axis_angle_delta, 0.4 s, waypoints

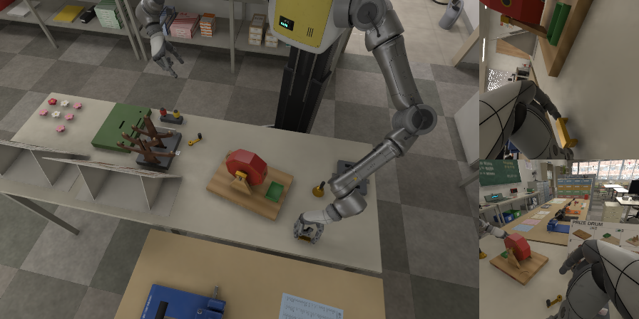R 475 -340 328, -24 52 -82, 91 42 0, 51, tips 11 5 134, 16 97 135, 7 47 80, -11 43 71. L 668 434 21, 56 19 -81, -32 95 0, 31, tips 13 -17 134, 16 -83 135, 6 -47 80, -11 -43 71. Camera 1058 410 1039, -44 -32 -84, -60 80 0

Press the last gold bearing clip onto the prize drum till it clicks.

right position: -0.1 0.0 0.0; rotation: 0.21 -0.44 0.87 0.3; gripper: 5.1; thumb: 0.0 0.0 0.0; index: 0.0 0.0 0.0; middle: 0.0 0.0 -0.1; ring: 0.0 0.0 0.0
left position: 0.2 0.1 -0.3; rotation: 0.69 0.62 0.37 0.2; gripper: 3.7; thumb: 0.0 0.2 0.0; index: 0.0 -0.4 0.0; middle: 0.0 0.0 0.0; ring: 0.0 0.0 0.0
